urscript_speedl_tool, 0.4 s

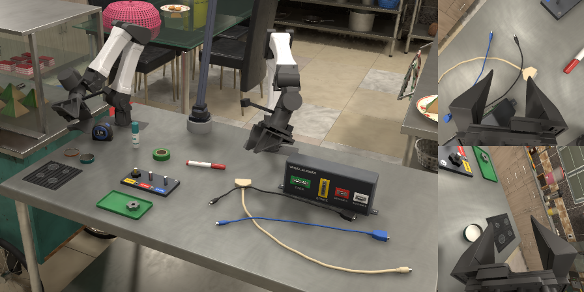R -429 748 1528, 8 31 -95, -33 -89 -32, 75. L 126 734 1364, -38 82 -43, -27 35 90, 68. Camera 887, 2 47 88, 100 -3 0

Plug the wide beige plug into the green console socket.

speedl(in_tool([0.050, 0.015, 0.102, -0.01, 0.19, -1.24]), a=5) # right
rq_move(0) # right
speedl(in_tool([0.005, 0.036, 0.039, -0.12, -0.12, 0.67]), a=5) # left
rq_move(24) # left
